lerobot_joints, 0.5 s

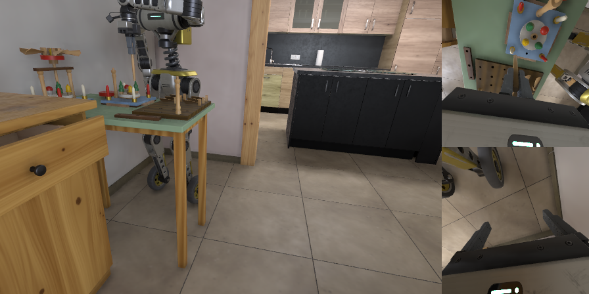R joints -31 16 -30 31 -33 2 -117, -143 -290 469, -7 5 -100, 6 -100 -5, 110. L joints 88 34 -83 109 -90 97 0, 400 101 1032, 0 1 -100, -97 -26 0, 10. Torso joints 465. Base. Camera 1265 1021 1032, -83 -42 -36, -47 88 4
{"right_j1.pos": -31.4, "right_j2.pos": 15.5, "right_j3.pos": -29.7, "right_j4.pos": 30.7, "right_j5.pos": -33.5, "right_j6.pos": 2.0, "right_j7.pos": -116.9, "right_grip.pos": 100, "left_j1.pos": 87.5, "left_j2.pos": 33.7, "left_j3.pos": -82.9, "left_j4.pos": 109.3, "left_j5.pos": -90.2, "left_j6.pos": 96.5, "left_j7.pos": 0.3, "left_grip.pos": 9, "t1.pos": 465.2, "forward.pos": 0.0, "left.pos": 0.0, "turn_left.pos": 0.0}

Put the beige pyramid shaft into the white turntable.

{"right_j1.pos": -31.4, "right_j2.pos": 15.5, "right_j3.pos": -29.7, "right_j4.pos": 30.8, "right_j5.pos": -33.5, "right_j6.pos": 1.9, "right_j7.pos": -116.9, "right_grip.pos": 100, "left_j1.pos": 83.9, "left_j2.pos": 19.8, "left_j3.pos": -86.7, "left_j4.pos": 108.1, "left_j5.pos": -95.1, "left_j6.pos": 93.4, "left_j7.pos": 12.9, "left_grip.pos": 0, "t1.pos": 465.3, "forward.pos": 0.0, "left.pos": 0.0, "turn_left.pos": 0.0}
